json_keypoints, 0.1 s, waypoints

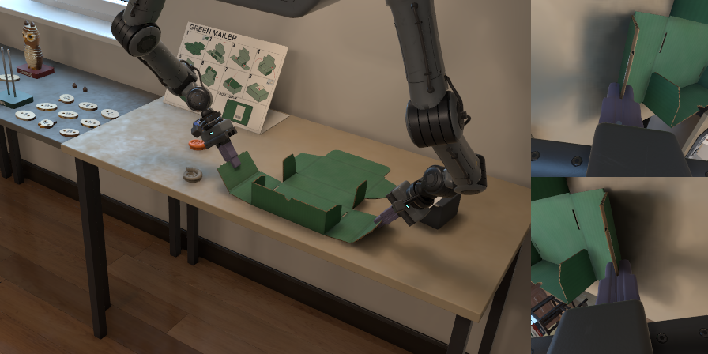R 219 -231 57, 1 63 -78, -1 -78 -63, 2. L 227 236 57, -1 -62 -78, -1 -78 62, 2. Base. Camera -1133 -727 973, 73 46 -50, 55 -83 5
{"right": {"points": [217.8, -306.2, 150.4, 219.4, -222.6, 63.6, 219.1, -239.6, 50.0]}, "left": {"points": [228.3, 310.6, 151.0, 226.9, 227.6, 63.7, 227.2, 244.6, 50.2]}, "base": [0.0, 0.0, 0.000]}

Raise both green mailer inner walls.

{"right": {"points": [215.4, -257.3, 206.3, 216.2, -199.6, 100.6, 215.9, -217.9, 92.6]}, "left": {"points": [230.9, 262.4, 206.7, 229.8, 205.0, 100.8, 230.0, 223.3, 92.8]}, "base": [-0.1, 0.1, 0.000]}
